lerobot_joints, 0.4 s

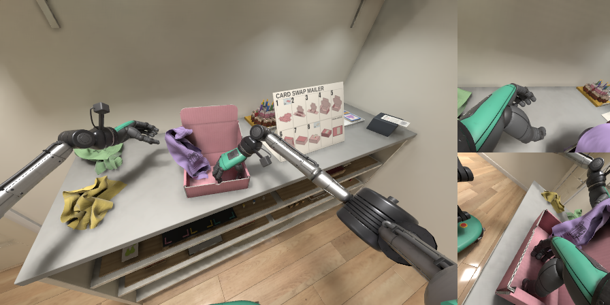R joints 57 25 -48 77 82 -80 -63, 527 -55 17, 2 1 -100, -11 99 1, 50, tips 15 14 124, 21 79 125, 4 79 125, -12 80 122, -28 82 109. L joints 47 50 -35 88 74 -38 48, 657 218 148, 24 -77 -60, -96 -27 -3, 59, tips 15 -12 125, 21 -86 126, 4 -87 126, -12 -89 122, -28 -91 108. Torso joints 231. Base. Head -6 33. Camera 147 -9 490, 75 -9 -66, -10 -99 1
{"right_j1.pos": 56.9, "right_j2.pos": 25.2, "right_j3.pos": -48.4, "right_j4.pos": 76.5, "right_j5.pos": 81.7, "right_j6.pos": -79.6, "right_j7.pos": -62.5, "right_grip.pos": 52, "right_thumb_x.pos": 14.9, "right_thumb_y.pos": 14.0, "right_thumb_z.pos": 124.2, "right_index_x.pos": 21.1, "right_index_y.pos": 78.9, "right_index_z.pos": 125.5, "right_middle_x.pos": 4.1, "right_middle_y.pos": 79.4, "right_middle_z.pos": 125.0, "right_ring_x.pos": -12.5, "right_ring_y.pos": 80.1, "right_ring_z.pos": 122.0, "right_little_x.pos": -27.9, "right_little_y.pos": 81.9, "right_little_z.pos": 109.1, "left_j1.pos": 47.3, "left_j2.pos": 50.4, "left_j3.pos": -34.8, "left_j4.pos": 88.1, "left_j5.pos": 74.3, "left_j6.pos": -37.9, "left_j7.pos": 47.9, "left_grip.pos": 61, "left_thumb_x.pos": 15.1, "left_thumb_y.pos": -12.5, "left_thumb_z.pos": 125.1, "left_index_x.pos": 21.2, "left_index_y.pos": -85.9, "left_index_z.pos": 125.8, "left_middle_x.pos": 4.0, "left_middle_y.pos": -86.9, "left_middle_z.pos": 125.5, "left_ring_x.pos": -12.3, "left_ring_y.pos": -89.0, "left_ring_z.pos": 121.5, "left_little_x.pos": -27.5, "left_little_y.pos": -90.9, "left_little_z.pos": 108.5, "t1.pos": 231.0, "forward.pos": 0.0, "left.pos": 0.0, "turn_left.pos": 0.0, "pan.pos": -5.8, "tilt.pos": 33.2}

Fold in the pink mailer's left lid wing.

{"right_j1.pos": 56.4, "right_j2.pos": 24.8, "right_j3.pos": -48.9, "right_j4.pos": 75.4, "right_j5.pos": 81.1, "right_j6.pos": -78.9, "right_j7.pos": -63.4, "right_grip.pos": 52, "right_thumb_x.pos": 13.9, "right_thumb_y.pos": 15.6, "right_thumb_z.pos": 123.9, "right_index_x.pos": 21.1, "right_index_y.pos": 82.2, "right_index_z.pos": 125.4, "right_middle_x.pos": 3.8, "right_middle_y.pos": 78.9, "right_middle_z.pos": 125.3, "right_ring_x.pos": -12.5, "right_ring_y.pos": 80.7, "right_ring_z.pos": 122.0, "right_little_x.pos": -27.8, "right_little_y.pos": 81.8, "right_little_z.pos": 109.1, "left_j1.pos": 48.8, "left_j2.pos": 44.4, "left_j3.pos": -36.8, "left_j4.pos": 85.1, "left_j5.pos": 74.6, "left_j6.pos": -38.0, "left_j7.pos": 45.0, "left_grip.pos": 71, "left_thumb_x.pos": 15.4, "left_thumb_y.pos": -5.0, "left_thumb_z.pos": 125.0, "left_index_x.pos": 21.2, "left_index_y.pos": -88.5, "left_index_z.pos": 126.0, "left_middle_x.pos": 4.1, "left_middle_y.pos": -88.2, "left_middle_z.pos": 125.5, "left_ring_x.pos": -12.4, "left_ring_y.pos": -88.8, "left_ring_z.pos": 121.5, "left_little_x.pos": -27.6, "left_little_y.pos": -91.0, "left_little_z.pos": 108.9, "t1.pos": 230.5, "forward.pos": 0.0, "left.pos": 0.0, "turn_left.pos": 0.0, "pan.pos": -5.7, "tilt.pos": 33.2}
